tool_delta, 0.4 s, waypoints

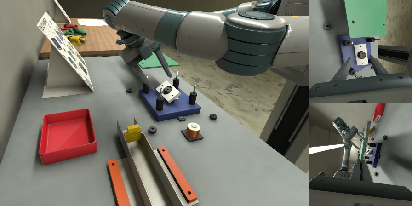R -23 245 862, 39 0 -92, 0 100 0, 6. L 39 266 605, 51 83 21, 75 -55 37, 71. Base. Camera 1175, 4 51 86, 100 -7 0

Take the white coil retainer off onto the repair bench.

R500498500502500500495 L500503505492500500500 B500500500
